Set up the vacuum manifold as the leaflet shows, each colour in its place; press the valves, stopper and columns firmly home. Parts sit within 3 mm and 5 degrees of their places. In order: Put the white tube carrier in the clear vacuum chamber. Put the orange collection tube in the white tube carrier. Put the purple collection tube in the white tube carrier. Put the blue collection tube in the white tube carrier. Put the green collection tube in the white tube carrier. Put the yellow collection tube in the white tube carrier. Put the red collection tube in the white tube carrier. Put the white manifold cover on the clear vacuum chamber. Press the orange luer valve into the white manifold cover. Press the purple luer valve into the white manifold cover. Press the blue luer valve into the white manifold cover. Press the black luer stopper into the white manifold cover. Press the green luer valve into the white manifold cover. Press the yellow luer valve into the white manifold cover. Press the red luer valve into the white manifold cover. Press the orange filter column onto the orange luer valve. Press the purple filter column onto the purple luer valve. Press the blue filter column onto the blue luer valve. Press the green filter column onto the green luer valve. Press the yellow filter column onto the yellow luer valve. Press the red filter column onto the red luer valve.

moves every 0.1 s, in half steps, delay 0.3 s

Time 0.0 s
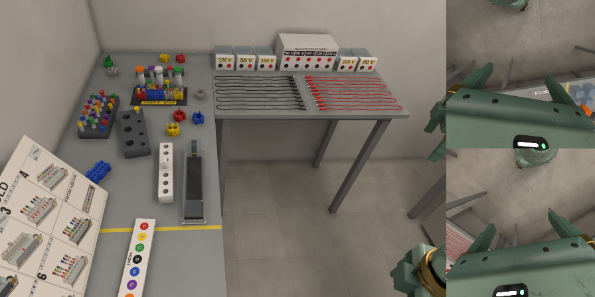C545 R652634387500600499464499407110e705597434 L585635284501600500464500407110e608595218

hold
R503492499 L503492499e504480501
R503478499e507472497 L503476499e514450497
R503464499e509456494 L503462499e518430498
R503460499e506454495 L503460499e517432500
R500468500e505460496 L500468500e512442501
Re504476498 Le508462503
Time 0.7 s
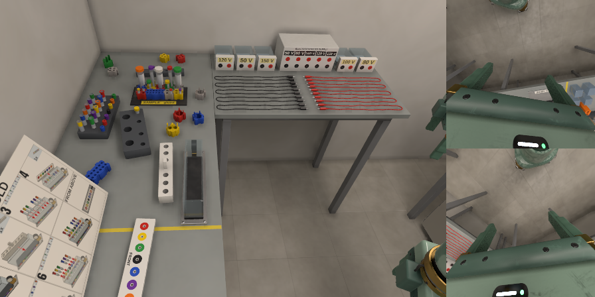C545 R652630387500600499464499407110e706592434 L585631284501600500464500407110e611586218

L498500499
hold
hold
hold
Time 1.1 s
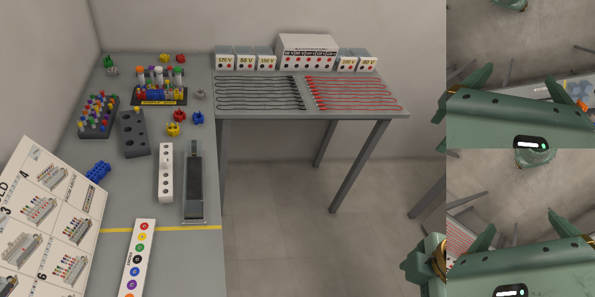C545 R652626387500600499464499407110e706586433 L585627284501600500464500407110e612578218

R499502494500506500500 L509496487
R494510491500514500500 L518494471
R489518485500524500500 L525490449
R486524481502532501500 L535486432
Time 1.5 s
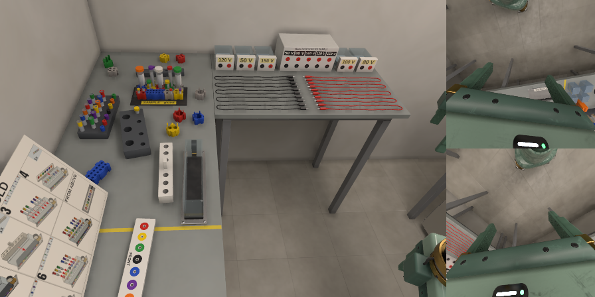C545 R652626387500600499462499407110e706586433 L585627283500600500464500407110e613578217

R486526478502536501500 L542484422
R486528478500538500500 L545482417
R485528480499538502500 L539484422
R483528479501538503500 L535486432
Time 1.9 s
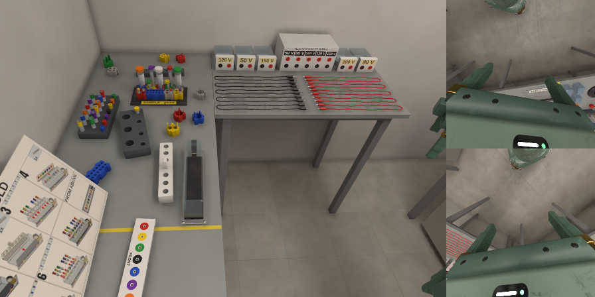C545 R649631384500600500443500418110e701589432 L592624270500600500464500407110e620579204

R485528480502536501500 L526490452
R488524482500532500500 L516494470
R489518488500524500500 L507498486
R493512493499516502500 L503498495499500502500
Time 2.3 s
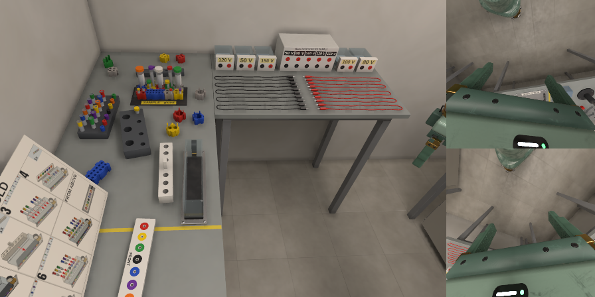C545 R645637379500600500422500437110e695593431 L600622256500600500464500407110e629583192

hold
L501498498500500500500
hold
L500500500
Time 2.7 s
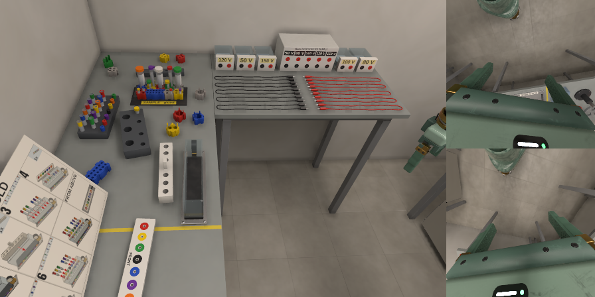C545 R644640377500600500415500448110e693595430 L601621255499600500464500407110e630583190

hold
B501499501
B502497502
B504496503
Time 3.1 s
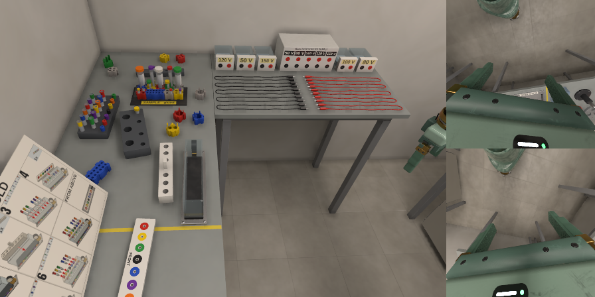C545 R644640377499600500415499448110e693595430 L601621254500600500464500407110e630583190

B506494505
B507492507
B508490508
B510488509
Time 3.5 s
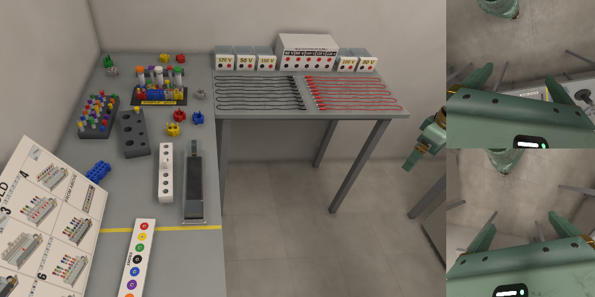C545 R642640379499600500415499447110e691595432 L600621255500600500464500407110e630583192

B512487511
R500500500 B514485512
B515483513
B517481515
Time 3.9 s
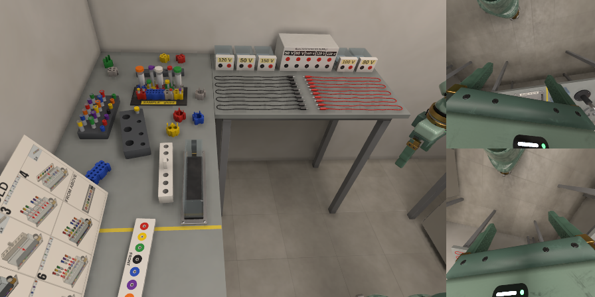C545 R638640383499600500417499444110e685595437 L599621258500600500467500406110e631583196

B518480516
B519479517
B520477519
B522476520
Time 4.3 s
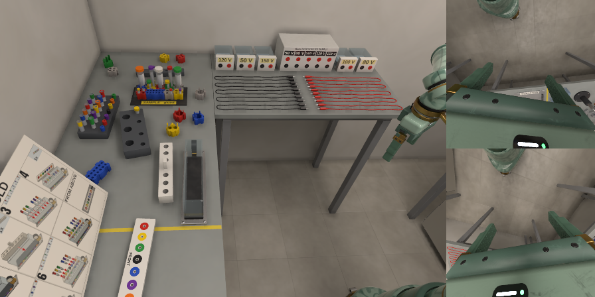C545 R631640389499600500419499441110e675595446 L597621263500600500471500404110e632583202

B524474521
B524474521
B525472523
B526471524
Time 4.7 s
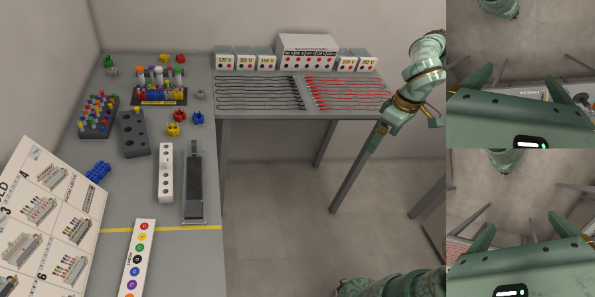C545 R620640397499600500423499436110e662595456 L595621270500600500477500403110e632583210

B528470525
B529469525
B530468526
B530467527
